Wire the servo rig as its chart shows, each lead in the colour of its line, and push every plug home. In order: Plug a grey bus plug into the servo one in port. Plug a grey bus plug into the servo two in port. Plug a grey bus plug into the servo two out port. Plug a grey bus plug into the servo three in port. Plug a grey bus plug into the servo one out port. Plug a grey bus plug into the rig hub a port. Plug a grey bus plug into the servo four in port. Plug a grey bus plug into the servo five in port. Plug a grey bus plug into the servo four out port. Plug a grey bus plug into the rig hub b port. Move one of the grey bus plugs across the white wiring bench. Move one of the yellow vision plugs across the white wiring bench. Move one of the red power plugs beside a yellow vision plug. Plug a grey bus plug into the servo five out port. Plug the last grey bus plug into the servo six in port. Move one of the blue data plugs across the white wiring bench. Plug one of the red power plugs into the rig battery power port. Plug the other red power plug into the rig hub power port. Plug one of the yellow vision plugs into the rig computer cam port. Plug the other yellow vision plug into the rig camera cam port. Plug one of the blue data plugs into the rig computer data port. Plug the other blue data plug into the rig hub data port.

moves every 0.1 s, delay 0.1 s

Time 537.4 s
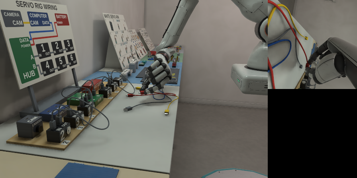C516 R514570490431550448556493418000t528555674i531586678m508553598r486552585l470552579e587447534

R509503479503483500500
R507504480503483500500
R506504480503484500500
R506504481503484501500
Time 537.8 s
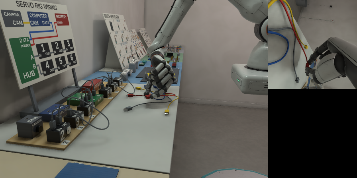C516 R518572480446553435575496434000t528555674i531586678m508553598r486552585l470552579e583450529

R506507483503486501500
R505510486503489500500
R503515492502493500500
R501516497
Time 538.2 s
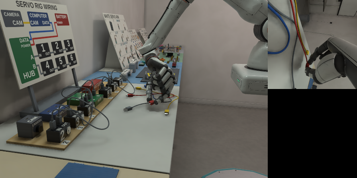C516 R521576472459556428587500450000t528555674i531586678m508553598r486552585l470552579e579455525

R501511500
hold
hold
hold
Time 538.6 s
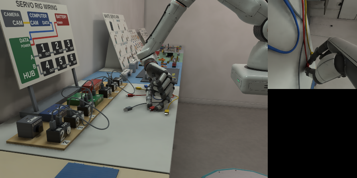C516 R521580472460555427587500451000t528555674i531586678m508553598r486552585l470552579e577457525

hold
hold
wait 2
R501500501
R501502501
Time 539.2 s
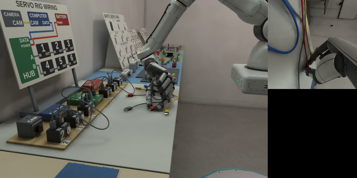C516 R521580472459556427587500451000t528555674i531586678m508553598r486552585l470552579e577457525

R501503501
R501499500t504507498
Rt505507498i500495499
R501499500
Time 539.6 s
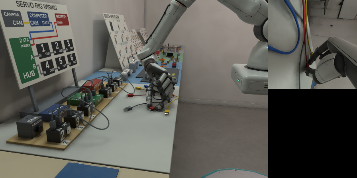C516 R521580472459555427587500451000t529554675i531586678m508553598r486552585l470552579e577457525

hold
hold
Rt501507497
Rt500490503i499502500
